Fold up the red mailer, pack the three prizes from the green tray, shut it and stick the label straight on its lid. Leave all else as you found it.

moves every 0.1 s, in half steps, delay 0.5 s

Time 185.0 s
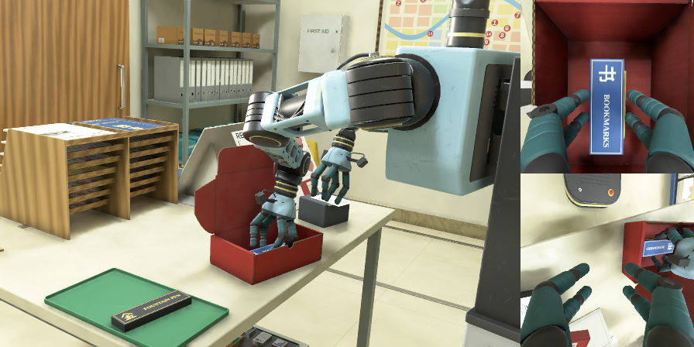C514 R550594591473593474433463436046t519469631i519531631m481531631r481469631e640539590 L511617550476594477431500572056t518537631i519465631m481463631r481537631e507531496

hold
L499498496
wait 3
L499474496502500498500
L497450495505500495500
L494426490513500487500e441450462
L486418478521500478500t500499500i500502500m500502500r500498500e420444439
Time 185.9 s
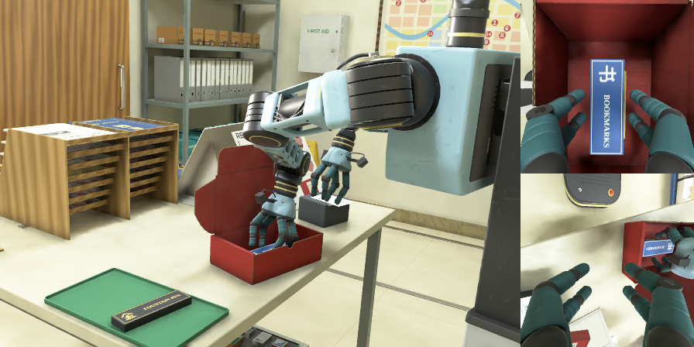C514 R550593591473593474433463436046t519469631i519531631m481531631r481469631e640539590 L511617550476594477431500572059t518538631i519462631m481462631r481538631e506531496

L464430453524500475500i500501500m500501500r500499500e404450408
L437450424522498476500e403462385
L413474396515498481500
L398488380511496486500
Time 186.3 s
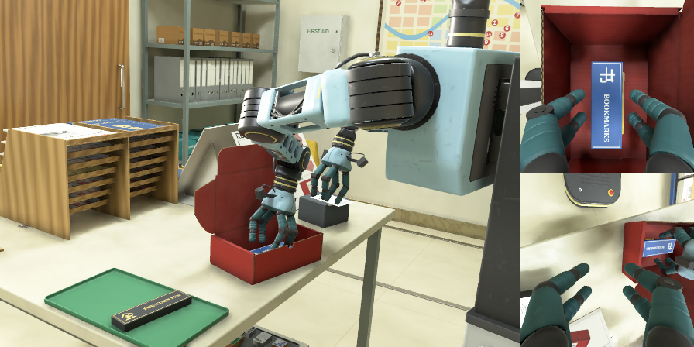C514 R550594591473593474433463436046t519469631i519531631m481531631r481469631e640539590 L511611550478596480431500572059t518538631i519462631m481462631r481538631e502527494

L392496371509496490500
L391498368506496491500
L391502366506496491500e474490354
L391504366506496491500e487486358
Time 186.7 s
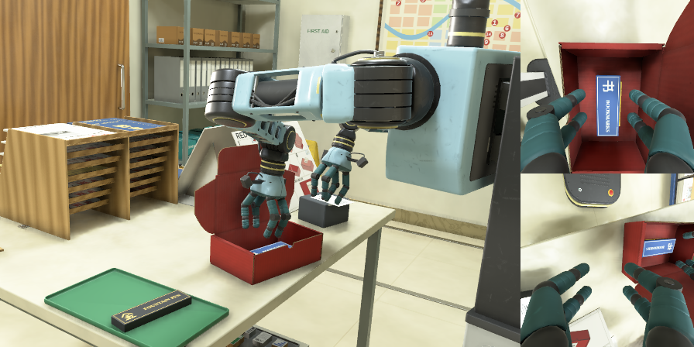C514 R550593591473593474433463436046t519469631i519531631m481531631r481469631e640539590 L502601540491599492431499572058t518537631i519463631m481462631r481538631e486519476

L393508367
L395510367503496497500
L399516366500494498500
L402522365500492498500
